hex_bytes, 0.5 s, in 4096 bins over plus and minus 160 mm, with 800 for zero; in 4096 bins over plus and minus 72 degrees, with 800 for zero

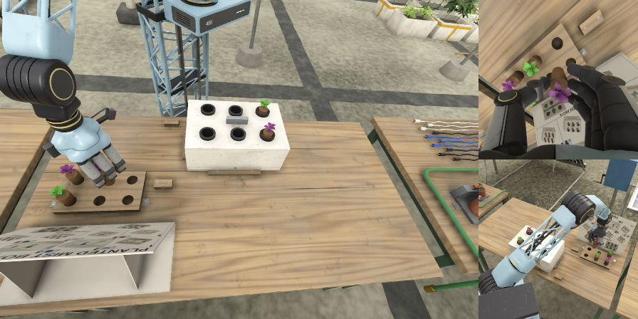R -318 555 337, 2 100 -2, 82 -3 -57, 31, tips 0 -27 176, 30 24 178, 0 27 178, -30 23 178. Camera 716, 10 81 58, 99 -12 0

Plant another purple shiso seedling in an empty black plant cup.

DC6A66582800800800E4E800800800800800800800800800800800800
